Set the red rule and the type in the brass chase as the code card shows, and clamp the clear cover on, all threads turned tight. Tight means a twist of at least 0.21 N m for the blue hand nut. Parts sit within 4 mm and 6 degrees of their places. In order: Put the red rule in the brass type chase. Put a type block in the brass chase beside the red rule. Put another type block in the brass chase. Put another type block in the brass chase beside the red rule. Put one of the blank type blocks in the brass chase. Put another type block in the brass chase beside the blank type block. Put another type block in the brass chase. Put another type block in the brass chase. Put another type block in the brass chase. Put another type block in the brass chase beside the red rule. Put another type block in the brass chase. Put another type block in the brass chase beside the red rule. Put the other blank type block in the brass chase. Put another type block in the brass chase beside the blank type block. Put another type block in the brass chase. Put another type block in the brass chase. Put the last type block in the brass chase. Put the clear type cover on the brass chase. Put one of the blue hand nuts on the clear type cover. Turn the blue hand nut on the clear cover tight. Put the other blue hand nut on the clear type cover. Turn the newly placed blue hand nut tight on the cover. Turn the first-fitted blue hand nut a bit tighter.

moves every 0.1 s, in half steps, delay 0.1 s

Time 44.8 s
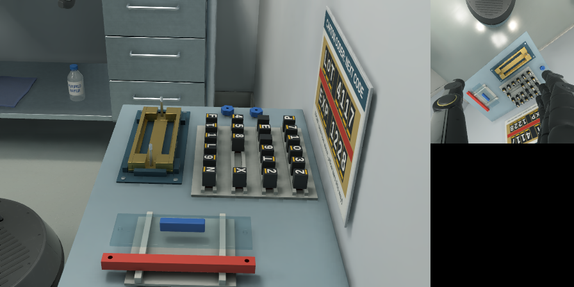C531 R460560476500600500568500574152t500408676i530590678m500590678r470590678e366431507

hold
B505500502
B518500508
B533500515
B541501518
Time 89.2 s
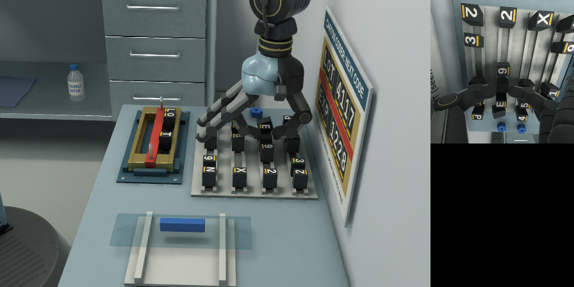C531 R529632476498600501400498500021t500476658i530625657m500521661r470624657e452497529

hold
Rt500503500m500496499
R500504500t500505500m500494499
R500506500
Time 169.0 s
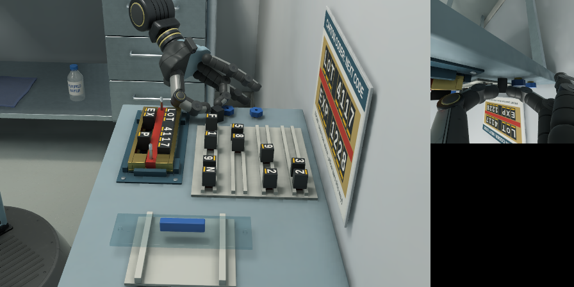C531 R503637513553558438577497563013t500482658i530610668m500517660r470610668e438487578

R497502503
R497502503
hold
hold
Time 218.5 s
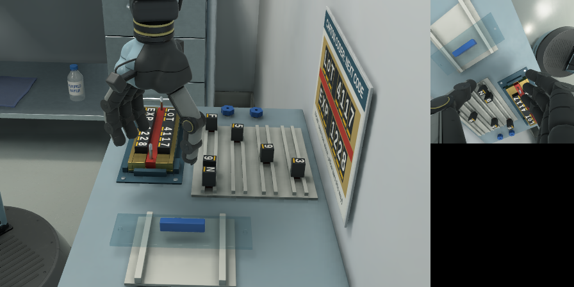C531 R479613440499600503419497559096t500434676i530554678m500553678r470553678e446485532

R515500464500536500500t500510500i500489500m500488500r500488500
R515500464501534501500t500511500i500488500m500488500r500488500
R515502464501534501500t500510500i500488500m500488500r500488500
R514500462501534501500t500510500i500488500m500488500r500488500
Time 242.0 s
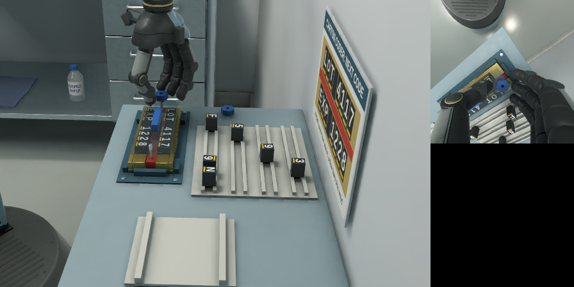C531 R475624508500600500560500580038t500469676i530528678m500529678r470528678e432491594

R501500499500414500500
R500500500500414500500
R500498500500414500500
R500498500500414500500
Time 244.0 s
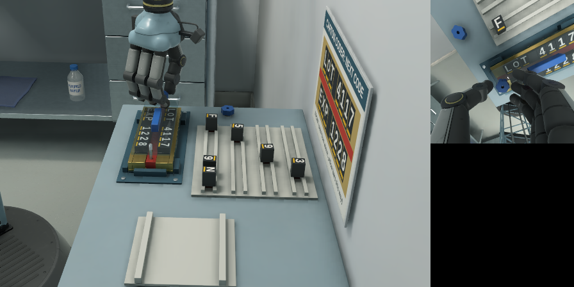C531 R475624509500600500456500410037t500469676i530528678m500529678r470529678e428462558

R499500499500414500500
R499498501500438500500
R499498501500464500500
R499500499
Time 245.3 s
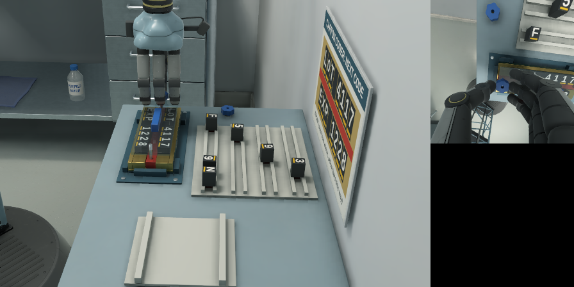C531 R474624509500600500503500400024t500476676i530523678m500523679r470523678e427458550

R500500500500574500500t500508497i500497499m500494498r500497499
R501500499500590500500t500509497i500496499r500496499
R501500499500598500500t500509497i500496499m500493498r500496499
R501498499499598499500
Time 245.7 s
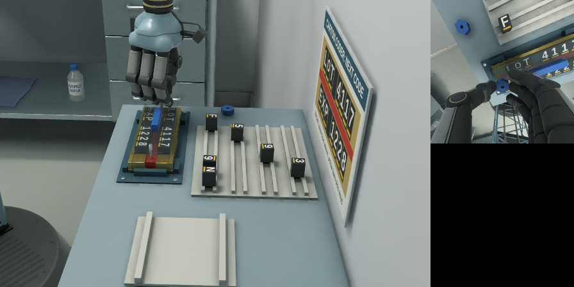C531 R474625509500600500448500414022t500477675i530520677m500523678r470520677e428462558

R501498499499596499500m500492498
R500498497500594500500
R500500497500594500500
R500500497500594500500t500507498
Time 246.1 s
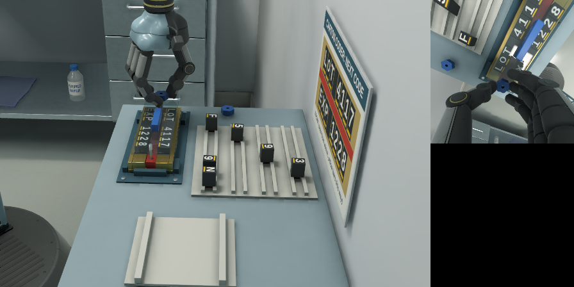C531 R475625509500600500405500468022t500478675i530518677m500523679r470518677e429467568

R500498497499592499500m500492498
R500498497499592499500t500506498
R500500497500590500500t500505498m500493498r500501500e503532541
R499500499500590500500t500504499i500501501r500501501
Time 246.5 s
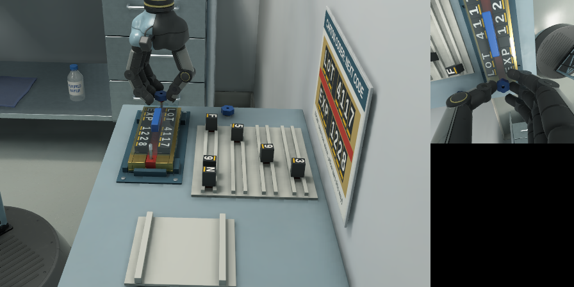C531 R475624509500600500406500535022t500478675i530518676m500524679r470518677e430473577

R497500497500588500500m500494498
R497500497500588500500t500503499
R499500499500590500500t500503499i500501500r500501500
R499500499499590499500t500502499i500501500m500495498
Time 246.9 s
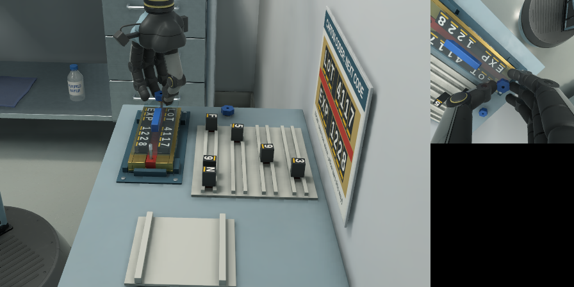C531 R475625508500600500446500584023t500478676i530519677m500524679r470519677e431480583

R499500499499588499500t500501499i500502500r500502500e502530531
R499500499500588500500i500501500r500501500
R499500499500586500500t500503499m500493498
R499500499500586500500t500507498i500498500m500492498r500498500
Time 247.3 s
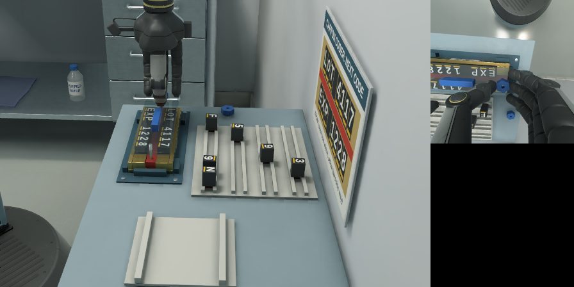C531 R475625508500600500508500600023t500477675i530520677m500524679r470521677e432486590

R497498500500586500500t500509497i500497499m500491497r500497499
R499500499500586500500e500528523
R500500500501586499500m500490497
R499498501500586500500t500506498m500492498
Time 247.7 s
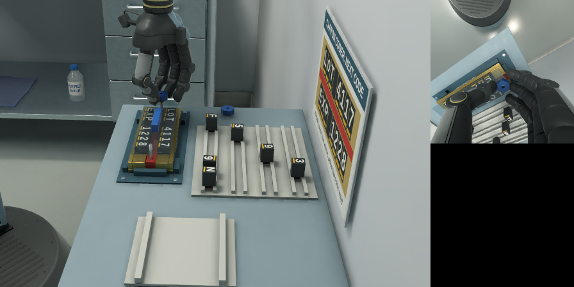C531 R474625508500600500565500576022t500479675i530518677m500524678r470518677e432491594

R499498501500584500500
R500500500499584499500t500505499m500491498
R500500500499586499500i500500501r500500501e500522517
R500498500500586500500t500505499i500501501m500492498r500501501
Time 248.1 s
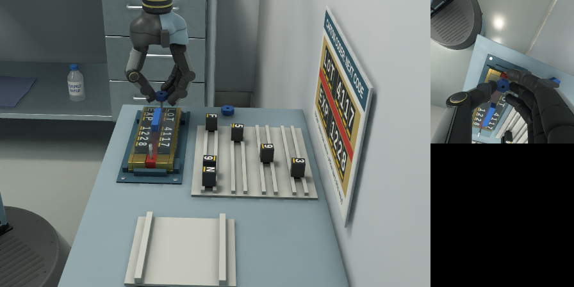C531 R474625508500600500597500524022t500478676i530518677m500523679r470518677e432495597

R500500500500586500500t500504499m500493498e501524516
R500500500501584499500t500502499i500502500m500495498r500502500
R500500500501572499500
R500500500500554500500t500501499i500502500r500502500
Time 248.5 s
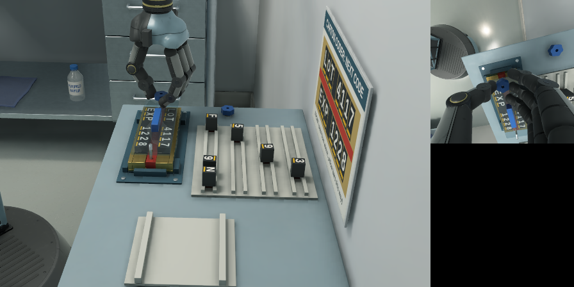C531 R474625508500600500593500463023t500477676i530519677m500523679r470519677e432500600

R500500500500532500500t500502499
Rt500505499i500499500m500494499r500499500
Rt500508498i500498500m500493498r500498500
Rt500510497i500497499m500492498r500497499
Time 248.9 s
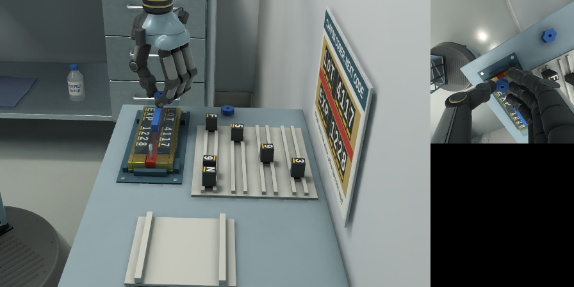C531 R474625508500600500584500446023t500476676i530520677m500522679r470520677e432501601

Rt500508497m500493498
R500498500500496500500t500503499i500500499m500497499r500500499
R500498500500492500500t500499500i500502501m500500499r500502501
R500498500500486500500t500498500i500503501m500501500r500503501
R500498500500480500500t500498500i500503501r500503501e499502501
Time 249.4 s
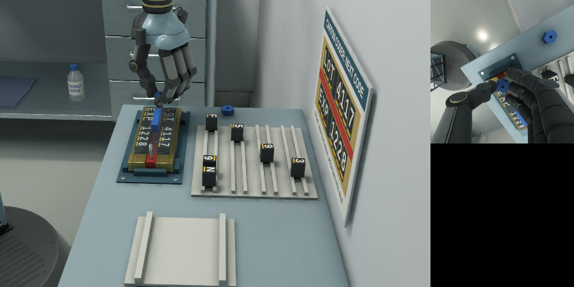C531 R474625508500600500586500448023t500477676i530518677m500523679r470518677e432501601

R499498499500462500500t500498500i500503500m500501500r500503500
R499500499500442500500t500497500i500503500m500502500r500503500
R500500497500426500500t500494500i500507500m500505500r500507500
R501500499500420500500
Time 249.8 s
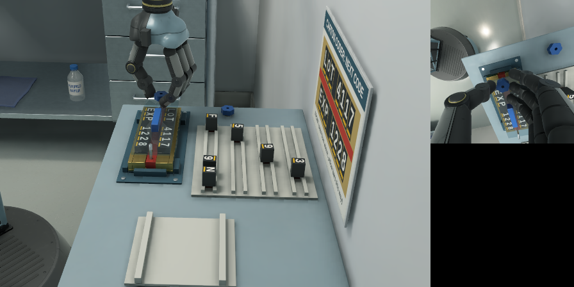C531 R474624508500600500596500473027t500474676i530522677m500525679r470522677e432499600

R500500500500418500500e500484492
R500500500499416501500i500503501
R500498497499414501500r500501501
R501498499500412500500
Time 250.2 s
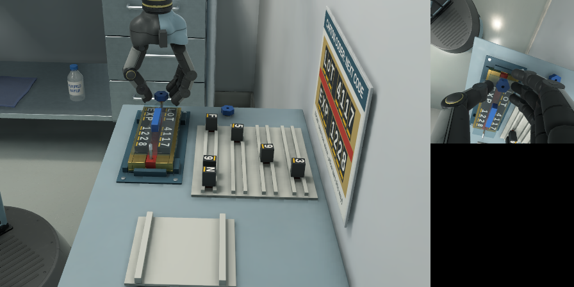C531 R474625508500600500595500532036t500470676i530527678m500529679r470528677e432496598

R500500500500412500500m500499499e499476482
R500500500500414500500
R500500500500414500500e499480484
R500500497500414500500
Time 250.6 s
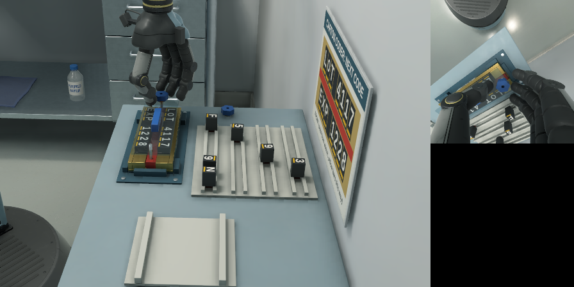C531 R474624508500600500557500582036t500469676i530529678m500528678r470528678e432490594

R500500500500414500500
R501498501500414500500
R500498500499412501500
R500498500499412501500e499478479
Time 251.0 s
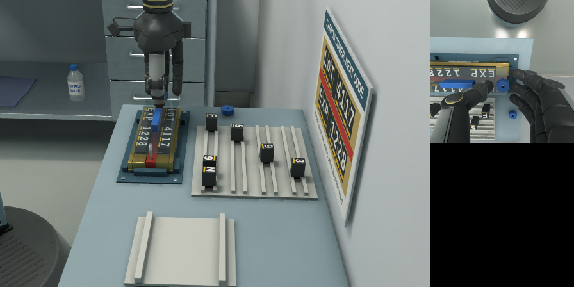C531 R475625508500600500497500600035t500469676i530529678m500528678r470528678e431485589

R500500500500414500500
R501500501500414500500
R500500500500412500500
R500500500500410500500e498476472
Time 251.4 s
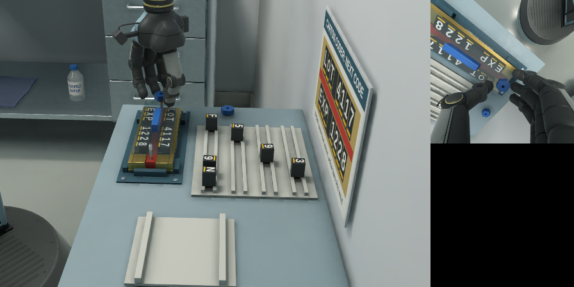C531 R475624508500600500438500578035t500469676i530529678m500528678r470528678e431479584

R499500501501410501500
R499498501500410500500
R500498500500410500500
R499500499500410500500
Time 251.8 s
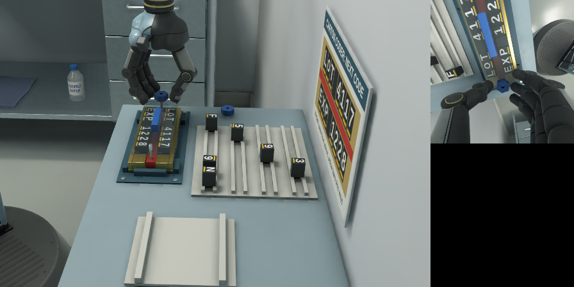C531 R475624509500600500403500524035t500469676i530529678m500528678r470528678e430474577

R500500500500408500500
R499500501500406500500
R497498500500406500500
R497498500500406500500
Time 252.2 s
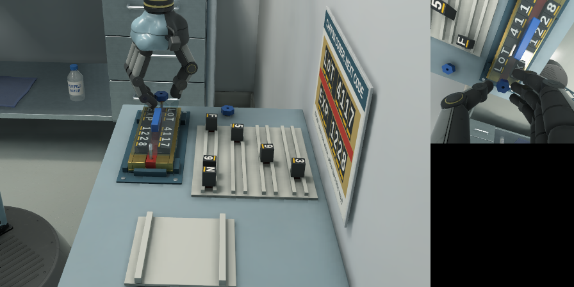C531 R475625509500600500409500458035t500469676i530529678m500528678r470528678e429467568

R499500499500404500500
R499500501500402500500e495478457
R497500500500400500500
R499500501500402500500
